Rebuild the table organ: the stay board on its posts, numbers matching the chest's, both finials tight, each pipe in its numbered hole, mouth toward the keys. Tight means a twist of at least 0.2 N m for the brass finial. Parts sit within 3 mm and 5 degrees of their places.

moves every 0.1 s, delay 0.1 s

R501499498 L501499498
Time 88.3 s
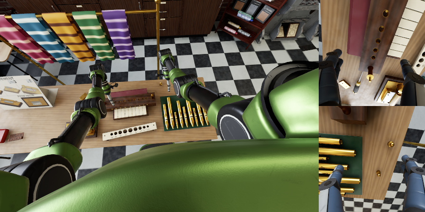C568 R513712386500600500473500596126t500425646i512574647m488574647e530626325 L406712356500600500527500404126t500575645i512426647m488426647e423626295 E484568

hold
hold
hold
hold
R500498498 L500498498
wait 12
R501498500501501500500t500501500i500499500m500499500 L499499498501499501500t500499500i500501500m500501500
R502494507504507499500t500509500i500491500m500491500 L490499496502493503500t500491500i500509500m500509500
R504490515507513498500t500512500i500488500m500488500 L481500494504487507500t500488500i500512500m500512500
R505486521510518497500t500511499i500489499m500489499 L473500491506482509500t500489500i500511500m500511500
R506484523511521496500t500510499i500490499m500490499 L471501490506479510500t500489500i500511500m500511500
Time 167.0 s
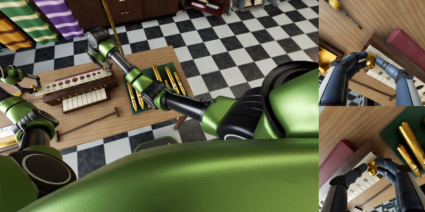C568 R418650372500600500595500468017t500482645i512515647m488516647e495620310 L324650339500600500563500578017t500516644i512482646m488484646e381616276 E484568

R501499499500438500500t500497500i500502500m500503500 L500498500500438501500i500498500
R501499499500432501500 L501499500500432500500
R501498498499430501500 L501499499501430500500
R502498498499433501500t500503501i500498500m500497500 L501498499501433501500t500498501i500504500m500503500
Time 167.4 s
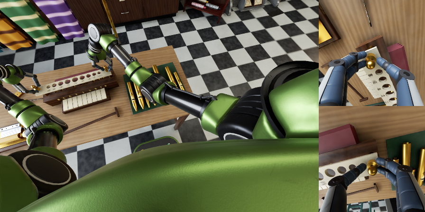C568 R418650372501600501596498528022t500479645i512518647m488519647e494613316 L324650339501600499508501600021t500519644i512480646m488482646e387623273 E484568

R501498498499453501500 L501498500501453501500t500499500i500502500m500502500
R501498498499479501500t500504501 L501498500501480501500t500494498i500506498m500505498
R502499499499515501500t500503499i500497499m500498499 L502498500500515501500t500489495i500509497m500508497
R502499499500543500500t500506497i500494498m500494498 L502498499500543501500i500509497m500509497
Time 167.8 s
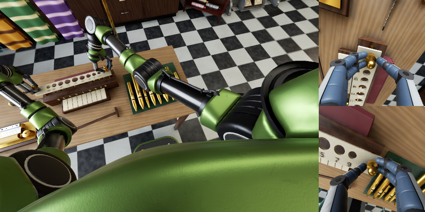C568 R417650371500600500565500576019t500481646i512516647m488517647e489600322 L324650339501600500451501587019t500518645i512482646m488483646e393628272 E484568

R502499499500561500500t500505497 L502498499500561500500t500489496i500510497m500509497
R501498499500569501500t500506497m500493498 L502498499501569500500
R501498499500571501500t500508497i500494498m500493498 L502498499501571500500i500509497
R501498499501567501500i500495499m500494499 L502497499502568499500t500492497i500507498m500506498
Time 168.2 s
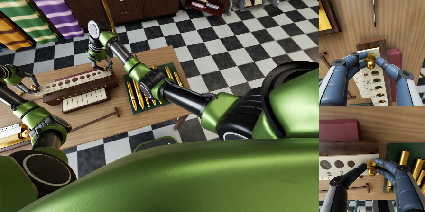C568 R418650372501600500596499529016t500481645i512514646m488516646e494612316 L324650339500600498506502600016t500516644i512483646m488485645e388624273 E484568

R500498499501547502500t500502500i500499500m500498500 L502497500501548499500t500497499i500502499m500502499
R500498499501521501500t500499500i500501500m500501500 L502497500501521499500t500501500i500499500m500499500
R501498499501486501500t500497500i500502499m500502499 L501498500501486500500t500502500i500498500m500499500
R501499498501457500500t500497500i500503499m500503499 L500498500500457500500
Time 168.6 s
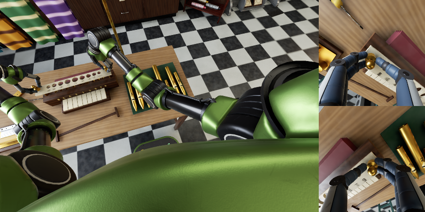C568 R418650372500600499596500471018t500481645i512515647m488516647e496619310 L324650339500600499560501580018t500517644i512482646m488483646e382616276 E484568

R501499499500439500500i500502500 L500499500500439500500
R501499499500431500500t500501500 L501499500500432500500
R501498499499429501500t500501500i500503500m500502500 L501499500501430500500
R501498498499433501500t500503500i500498500m500496500 L501498499501433501500t500503501i500503500m500503500
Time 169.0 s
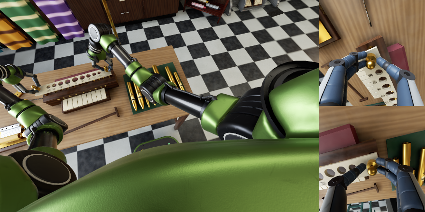C568 R418650372501600501596498527023t500478645i512518646m488519646e494613316 L324650339501600499507501600021t500519644i512481646m488482646e387623273 E484568

R501497498499453502500t500504500 L501498500501453501500t500500501i500502500m500501500
R501497497499480501500t500501500i500500501m500501500 L502498500501480501500t500494499i500505499m500505499
R502498499499515501500t500503499i500498499m500499499 L502498500500515501500t500488496i500509497m500508497
R501499500500543500500t500507497i500495498m500495498 L503499500500543501500m500509497
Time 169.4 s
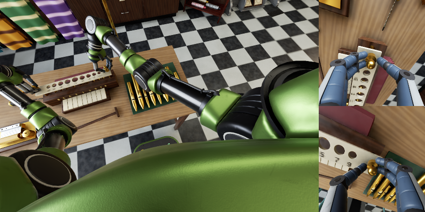C568 R418650371500600500565500576019t500481645i512517647m488518647e489600322 L324650339501600500451500587019t500518645i512482646m488483646e393628272 E484568

R502499500500561500500t500506498i500496498m500496499 L502498499500561500500t500489496i500511496m500509497
R501499499500569500500t500507498i500497499m500496499 L502498499501569500500
R501499500500571501500t500508497i500496498m500495498 L502498499501571499500
R501499500501567501500t500506498i500497499m500496499 L502498500501568499500t500492497i500508497m500506498
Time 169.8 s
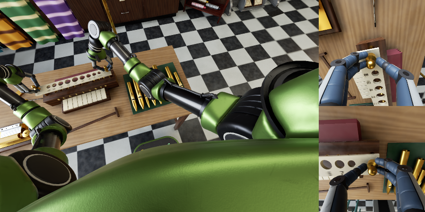C568 R418650372501600500596499529017t500482645i512515646m488517646e494612317 L324650339500600499506501600016t500517644i512483646m488485645e388624273 E484568

R501498500501547502500t500502500i500499500m500499500 L502497500501548499500t500497499i500503499m500502499
R501498499501520501500t500499500i500501500m500501500 L502498500501521499500t500501500i500499500m500499500
R502499499501485500500t500497500i500502500m500502500 L501498500501485500500t500502500i500498500m500499500
R502499499501457500500 L500498500500457500500t500502500
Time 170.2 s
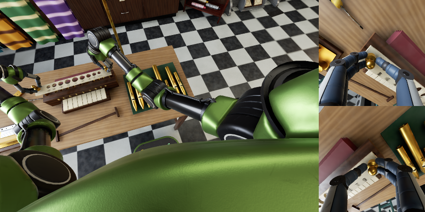C568 R418650372500600499596500471018t500481645i512516646m488517646e496619311 L324650339500600499561500580018t500517644i512481646m488483646e382616276 E484568

R501499499500439500500t500499500 L500498500500439500500
R501499499500432501500 L501499500500432500500
R501498498499429501500 L501499500501430500500m500501499
R501498498499433501500t500503501i500498501m500497501 L501499500501433501500t500499501i500503500m500499500
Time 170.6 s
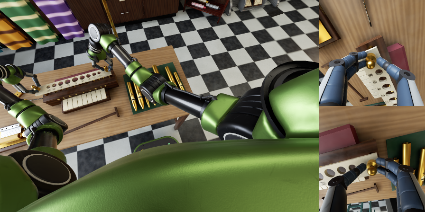C568 R418650372501600500596499527022t500479645i512518646m488519646e494613316 L324650339501600499508501600021t500519644i512481646m488482646e387623273 E484568

R501497498499453501500t500499500i500501500m500501500 L501498500501453501500
R501498498499480501500t500503499i500498499m500498499 L501498500501480501500t500498501i500500501m500498501
R502498499500515501500t500509497i500493498m500493498 L502498499500515501500t500498499i500502499m500502500
R502499499500543500500t500514495i500489497m500489497 L503499499500543501500t500493497i500506498m500506498
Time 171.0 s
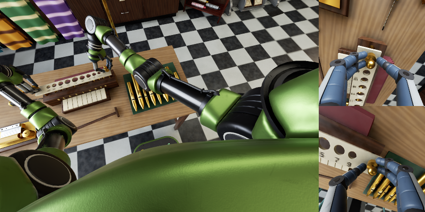C568 R418650371500600500565500576021t500480645i512517646m488518646e489600322 L324650339501600500451500587020t500518645i512481647m488481646e393628272 E484568

R502499499500561500500 L502499499500561501500t500496498i500505498m500505498
R501499499500569501500 L502498499501568500500i500505499m500503499
R501499499500571501500 L502498499501571500500t500495499i500506499m500503500
R501498499501568501500 L502497499501568499500t500494498i500507498m500504499
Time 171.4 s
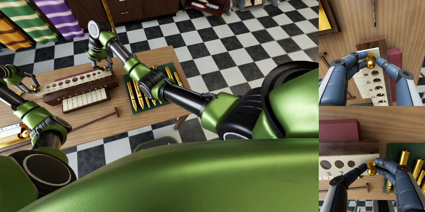C568 R418650372501600500596499529016t500482644i512514646m488515646e494612317 L324650339500600499506501600017t500517644i512482646m488484645e388624273 E484568

R501498500501549502500 L502497500501549499500t500493497i500508497m500506498
L501497500501527499500t500491497i500509497m500507498
Lt500490497i500510497m500508498
Li500511496m500509497
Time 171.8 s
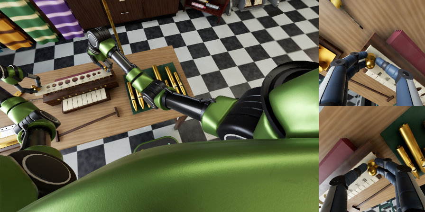C568 R418650372500600500595500469015t500482644i512514646m488516646e496620310 L324650339500600500562500579016t500516644i512482646m488484646e381616276 E484568

R501498499500501500500 L501498500t500490496
hold
hold
hold
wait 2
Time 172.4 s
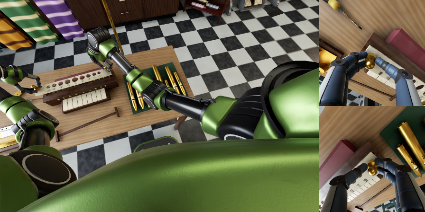C568 R418650372500600500594500467016t500482644i512514646m488516646e496620310 L324650339500600500564500577016t500516644i512482646m488484646e381615276 E484568

hold
hold
L501499499
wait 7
R501498499500499500500t500508497i500494498m500493497 L501498500500499500500t500494498i500508498m500506498
R501498499500494500500t500502499i500498499m500498499 L501498500500494500500t500498499i500502499m500502499
R501498499500475500500t500499500i500501500m500501500 L501498500500475500500t500501500i500499500m500499500
R501498498500454500500t500498500i500502500m500502500 L500498500500454501500t500502500i500498500m500498500
R501499498500438500500t500498500m500502500 L500498500500438500500t500502500i500498500
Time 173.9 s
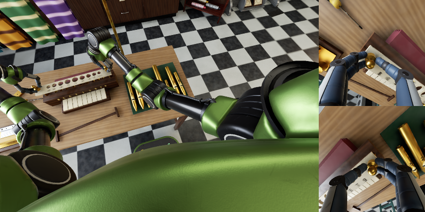C568 R418650372500600500597500475018t500481645i512516646m488517646e495619311 L324650339500600500557500582018t500517644i512481647m488483646e382617275 E484568

R501499499500432501500 L501499500500431500500m500499500
R501499499499430501500 L501499500500430500500
R501498499499433501500t500502501i500499501m500497501 L501499500501433501500t500498501i500504500m500503501
R501498498499453501500t500503501 L501498500501453501500t500499500i500503499m500502500
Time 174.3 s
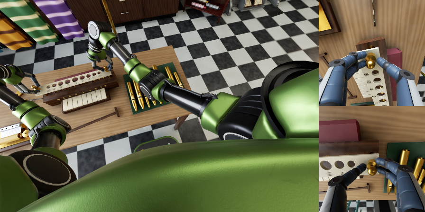C568 R418650372501600501589499546021t500479645i512517646m488518646e493609318 L324650339501600499487501599022t500519644i512479647m488481646e389625272 E484568

R501498497499479501500t500501500i500499500m500499500 L501498500501480501500t500493498i500507498m500506498
R502498498499515501500t500505498i500495498m500496498 L502498499500515501500t500489495i500510496m500509496
R502498499500543500500t500506497i500494497m500494497 L502498499500543501500t500493497i500506498m500505498
R502499500500561500500 L502498499500561501500t500493498i500507498m500505499
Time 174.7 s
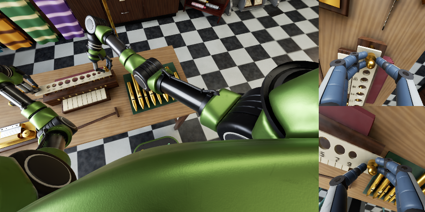C568 R418650371500600500568500573018t500481645i512516647m488517647e490601322 L324650339501600500455500589017t500517644i512482646m488484646e393628272 E484568

R501498499500569501500t500508497i500494498m500493498 L502497499501569500500
R501498499501571501500t500510497i500493499m500492498 L502497499501571500500t500492498
R501498499501567501500t500508498i500495499m500494499 L502497499501568499500t500494498i500506498
R501498500501547501500t500502499i500498499m500498499 L502497500501548499500t500498499i500502499m500502499
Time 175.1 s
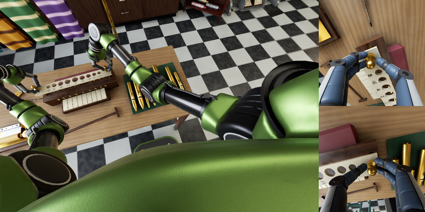C568 R418650372501600499600499509016t500481644i512514646m488516646e495615314 L324650339500600499526501597016t500516644i512482646m488484646e386622273 E484568

R500498499501521501500t500499500i500501500m500501500 L502497500501521499500t500501500i500499500m500499500
R501499499501485501500t500498500i500502499m500502499 L501498500501486500500t500503500i500498500m500498500
R501499498501457500500t500498500 L501498500500457500500
R501499499500439500500 L501499500500439500500
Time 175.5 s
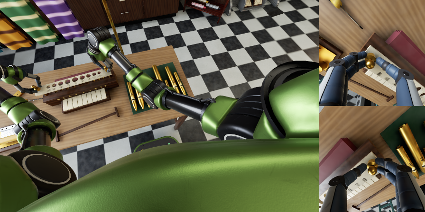C568 R418650372500600500597500475020t500480645i512516646m488517646e495619311 L324650339500600500557500582020t500518644i512480646m488482647e382617275 E484568

R501499499500432501500 L501499500500432500500m500501499
R501498499499429501500 L501499500501430500500
R502498498499433501500t500502501i500499501m500498501 L500498499501433501500t500498501i500503500m500503500
R501497498499453501500t500503501 L501498500501453501500i500504500
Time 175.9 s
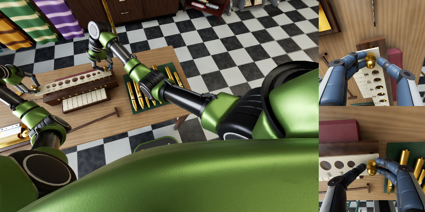C568 R418650372501600501589499546021t500479645i512517645m488518646e493609318 L324650339501600499487501599022t500520644i512480646m488482646e389625272 E484568

R501498497499480501500t500501501 L501498500501480501500t500497501m500502501
R501498499499515501500t500503498i500498499m500498499 L502499499500515501500t500497499i500502499m500502499
R501499499500543500500t500508496i500494497m500494497 L502499499500543501500t500493496i500506497m500506497
R501499500500561500500t500510496i500492497m500493497 L502499499500561500500t500490495i500509497m500508497
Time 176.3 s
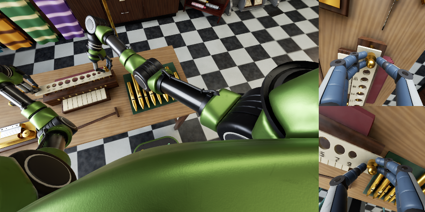C568 R418650371500600500568500573019t500480645i512517646m488517647e490601322 L324650339501600500455500590019t500518646i512481647m488484647e393628272 E484568

R501499499500568501500i500494498 L502498499500568500500i500509497
R501498500500571501500t500510496i500493498m500492497 L502498499501571500500t500490496i500509497
R501498500501567501500t500508497i500494498m500493498 L502497500501568499500t500492497i500508498m500505498
R501498500501547501500t500503499i500498499m500498499 L501497500502548499500t500497499i500503499m500502499
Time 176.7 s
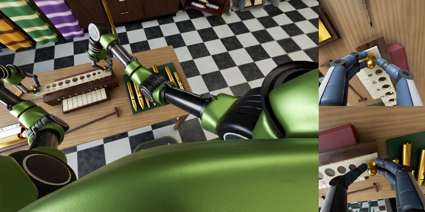C568 R418650372501600499600499499016t500482644i512514645m488516646e495617313 L324650339499600499535502594016t500516644i512482646m488486646e384619274 E484568

R501498499501520501500t500499500i500501500m500501500 L501497500501521499500t500501500i500499500m500499500
R501498499501485501500t500498500i500502500m500502500 L501498500501486500500t500502500i500498500m500499500
R501499498500457500500 L500498501500457500500t500502500
R501499499500439500500 L500499501500439500500
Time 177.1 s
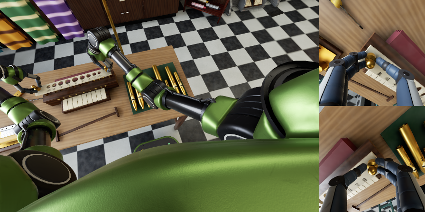C568 R418650372500600500597500476019t500480644i512516646m488517646e495619311 L324650339500600500557500582019t500518644i512480646m488483646e382617275 E484568

R501499498500432501500 L501499500500432500500i500501500
R501498498499429501500 L501499500501430500500
R502498498499433501500t500498501i500499501m500498501 L501498499501433501500t500499501i500503500m500499500
R501497498499453501500t500502500i500499500m500498500 L501498500501453501500t500498501i500504500
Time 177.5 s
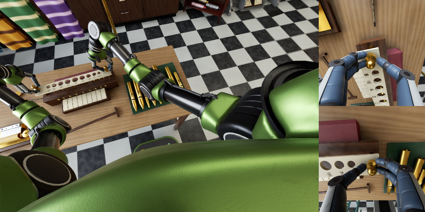C568 R418650372501600501589499546021t500479644i512517646m488518646e493609318 L324650339501600499488501599021t500519644i512480646m488483646e389625272 E484568

R501498498499480501500t500508498i500494499m500494498 L501498500501480501500i500501500
R501498499499515501500t500513495i500491496m500490496 L502498499500515501500t500498499i500503499m500503499
R502499499500543500500t500511496i500491497 L502499499500543501500t500494497i500506498m500507498
R502499500500561500500t500511496i500491497m500490496 L502498499500561500500t500491496i500509497m500509498
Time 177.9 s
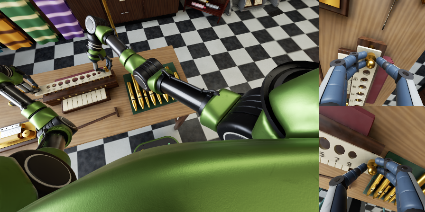C568 R418650372500600500568500573017t500482644i512515646m488516646e490601322 L324650339501600500455500590020t500518645i512481647m488482646e393628272 E484568

R502498499500569501500t500509497i500494498m500492497 L502498499501568500500t500493498i500507498m500505499
R501498500500571501500t500510497i500493498m500491498 L502498499501571500500t500493497i500508497m500505498
R501498500501568501500t500511496m500491497 L502498500501568500500t500491497i500509497m500506498
R501498500501549501500 L502497500501549499500m500507498
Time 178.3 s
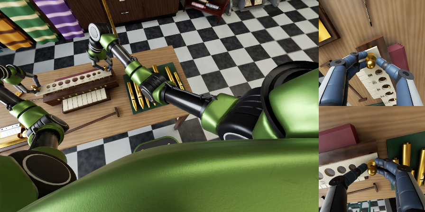C568 R418650372501600499600499499016t500482644i512514646m488515646e495617313 L324650339500600499535501593016t500517644i512482646m488485645e384619274 E484568

L502497500501527499500
R501498500501510501500 L501497501501511499500i500510497
Rt500507498i500495498m500494498
R501498499
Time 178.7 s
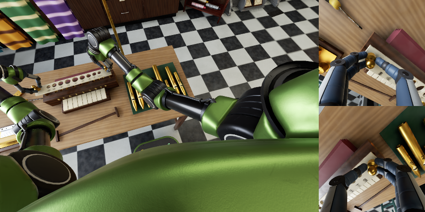C568 R418650372500600500595500467016t500482644i512514646m488516646e496620310 L324650339500600499564500577016t500516644i512482646m488485646e381616276 E484568

hold
L501499499
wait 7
R501499500500499500500t500505499i500496499m500495499 L501498500500498500500t500494498i500507498m500506498
R501499500500494500500t500501500i500499500m500499500 L501498501500493500500t500498499i500502499m500502499
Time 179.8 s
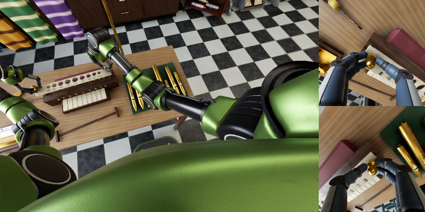C568 R418650372500600500594500467016t500482644i512515646m488516646e495620310 L324650339500600500565500576016t500516644i512482646m488485646e381615276 E484568

R501499499500475500500t500499500i500501500m500501500 L500498501500475501500t500501500i500499500m500499500
R502499499500454500500t500498500i500502500m500502500 L500498501500454501500t500502500i500498500m500498500
R502499499500439500500 L500498501500438501500t500502500i500498500
R502499499499432501500 L501499500500431500500
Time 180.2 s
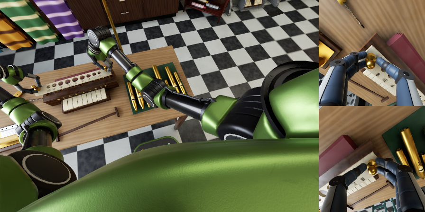C568 R418650372501600500600499498020t500480645i512517646m488518647e495616314 L324650339500600499537501593021t500518644i512481646m488482646e385621274 E484568

R501499498499429501500 L501499500501430500500
R501498498499433501500t500499501 L501498499501433501500t500498501i500504500m500499500
R501498498499453501500t500503499i500498499m500497499 L501498500501453501500t500500501i500502499m500501500
R501498498499480501500t500508498i500494498m500493498 L501498500501480501500t500495499i500506499m500505499
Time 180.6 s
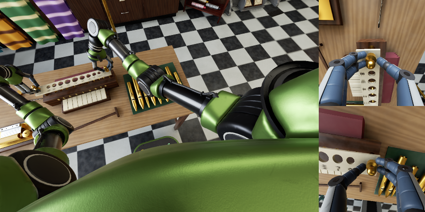C568 R418650372501600501578499563022t500478645i512517646m488518647e491605320 L324650339501600499468501595021t500519645i512480647m488482646e391627272 E484568

R502499499499515501500t500513496i500490497m500489497 L502499499500515501500t500490496i500509497m500509497
R502499499500543500500t500512496m500490497 L503499499500543501500t500493497i500507498m500507498
R502499500500561500500i500491498m500490497 L503498499500561500500t500493498i500507498
R501498499500569501500t500512496 L502498499501569500500
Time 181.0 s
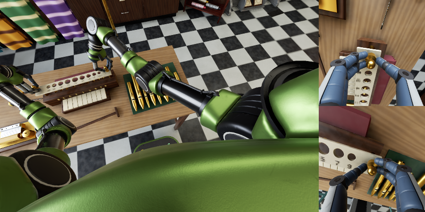C568 R418650372501600500578500563016t500482644i512514645m488515646e491604321 L324650339500600499468501595017t500517644i512482646m488484645e392627272 E484568

R501498500500571501500 L502498500501571500500t500492497i500507498m500506499
R501498500501567501500t500509497i500494498m500493498 L502498500501568499500t500493498i500506499m500505499
R501498500501547501500t500503499i500498499m500498499 L502498500501547499500t500498499i500502499m500502499
R501499499501521501500t500499500i500501500m500501500 L502498500501521499500t500501500i500500499m500500499
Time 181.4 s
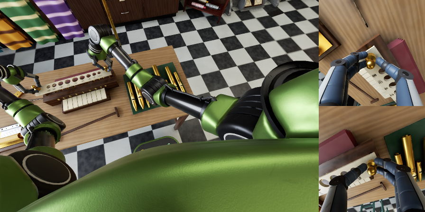C568 R418650372501600499599499489016t500481645i512513646m488515646e495617313 L324650339499600499545501589017t500516644i512482646m488484646e384619274 E484568

R501499499501485501500t500498500i500502500m500502500 L501498500501485500500t500503500i500498499m500499499
R501499499501457500500t500498500i500502500 L501498500500457500500m500499500
R501499499500439500500 L501498500500438500500t500502500i500499500
R501499499500432501500t500499500m500501500 L501499500500431500500
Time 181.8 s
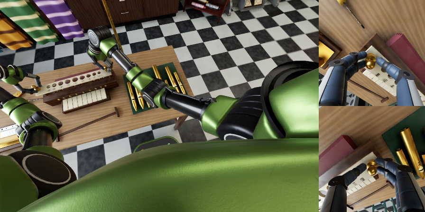C568 R418650372501600500599499489020t500479645i512516646m488517647e495618312 L324650339500600500545500589021t500519644i512481646m488482646e383619274 E484568

R501498498499429501500 L501499500501430500500
R501498498499433502500t500503500i500499500m500498500 L500498499501433501500t500498501i500503501m500503501
R501497497499453501500t500500501i500500501m500499500 L500498500501453501500t500497501
R501498498499480501500t500503499i500497499m500497499 L501498500501480501500i500504500
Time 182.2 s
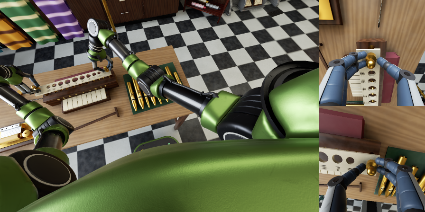C568 R418650372501600501578499563021t500478645i512517646m488518647e491605320 L324650339501600499468501595022t500520645i512480646m488482646e391627272 E484568

R502498499499515500500t500509497i500492498m500492498 L502498500500515501500t500497499i500503499m500502499
R501499500500543500500t500514495i500488496m500489496 L502499499500543501500t500493497i500507497m500507497
R501499500500561500500i500490496 L502499499500561500500t500491496i500508497m500507497
R501499499500568501500m500490497 L502498499501569500500t500493497i500508497
